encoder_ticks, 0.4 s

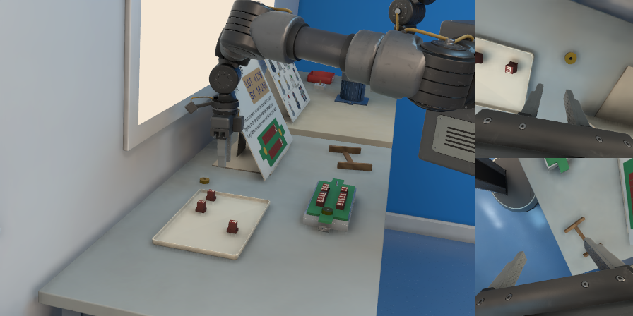R joints 127 30 -112 123 -70 24 70, 440 -200 252, 0 0 -100, 93 37 0, 104. L joints 97 20 -115 68 -71 18 -6, 621 237 78, -4 -3 -100, 58 -82 0, 38. Torso joints 769. Camera -448 1227 561, 68 -66 -31, -68 -73 7
3488,2385,775,3452,1250,2327,2844,104,3154,2275,735,2822,1236,2249,1980,38,769

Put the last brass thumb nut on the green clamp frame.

3488,2386,776,3452,1250,2327,2845,104,3088,2178,703,2514,1242,2328,2241,38,769
